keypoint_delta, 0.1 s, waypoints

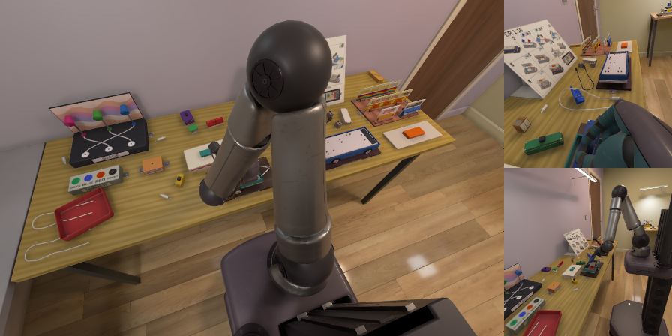R -32 604 428, -22 70 68, 95 0 30, 3, tips 16 34 124, 16 58 126, 7 45 63, -10 43 56, -22 42 51. Base. Camera 733, 0 83 55, 100 0 0

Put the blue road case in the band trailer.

R503517487504501501495501498t501505498i501494498m500499501r500499501l501500501 B500501500
